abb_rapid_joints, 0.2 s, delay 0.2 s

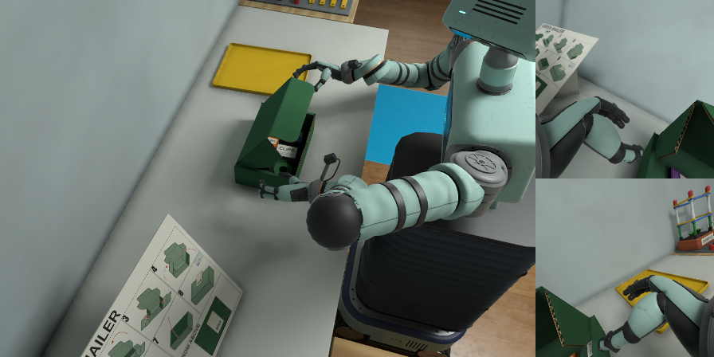R joints 12 37 -18 139 15 -76 138, 490 -187 930, 67 63 -40, 69 -73 1, 72, tips 13 -3 104, 18 82 105, 3 82 105. L joints 106 65 -131 141 138 102 -6, 486 178 928, 67 -61 -42, -68 -74 -2, 40, tips 13 -13 104, 17 -66 105, 4 -66 105. Torso joints 201. Base. Camera 326 817 1812, 16 -58 -80, -96 -27 1
T_ROB_R: MoveAbsJ [12.1,36.6,-17.6,138.5,15.2,-75.8,138.2], vmax, fine, tool0;
T_ROB_R: g_MoveTo 72.5;
T_ROB_R: Set_thumb [12.8,-3.2,104.4];
T_ROB_R: Set_index [17.7,81.6,105.3];
T_ROB_R: Set_middle [2.9,82.2,105.1];
T_ROB_L: MoveAbsJ [105.6,65.0,-130.5,140.6,137.8,102.3,-5.9], vmax, fine, tool0;
T_ROB_L: g_MoveTo 40.2;
T_ROB_L: Set_thumb [12.5,-13.0,104.4];
T_ROB_L: Set_index [17.5,-65.8,104.9];
T_ROB_L: Set_middle [3.5,-65.7,105.1];
Set_torso [201.4];
Set_base [0.0,0.0,0.0];

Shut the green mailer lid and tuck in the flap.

T_ROB_R: MoveAbsJ [27.1,59.3,-12.3,134.5,54.7,-67.6,121.8], vmax, fine, tool0;
T_ROB_R: g_MoveTo 72.8;
T_ROB_R: Set_middle [3.0,82.2,105.1];
T_ROB_L: MoveAbsJ [111.0,83.3,-130.8,132.5,147.3,46.7,-4.0], vmax, fine, tool0;
T_ROB_L: g_MoveTo 40.4;
T_ROB_L: Set_thumb [12.7,-13.2,104.4];
T_ROB_L: Set_middle [3.6,-65.6,105.1];
Set_torso [203.6];
Set_base [0.0,-0.1,0.0];
